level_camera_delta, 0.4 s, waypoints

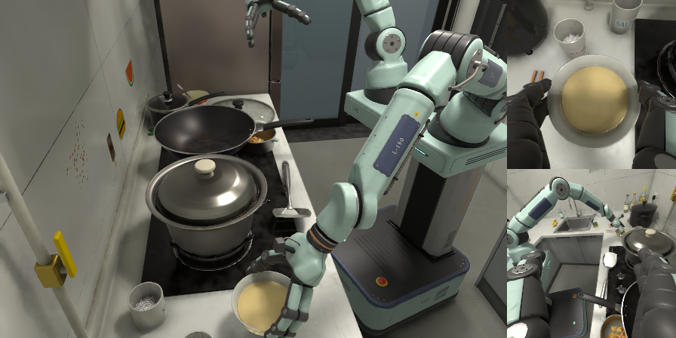R 70 302 1171, 33 40 -86, -94 23 -26, 152, tips 0 -92 177, 15 90 178, -15 90 178. L 17 681 482, -58 79 -18, -30 0 95, 139, tips 0 86 177, 15 -76 178, -15 -75 178. Camera 770, -1 58 82, 100 1 0

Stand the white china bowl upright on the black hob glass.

R501500500500500500500 L500491501500500500485t500468506i500529502m500528502
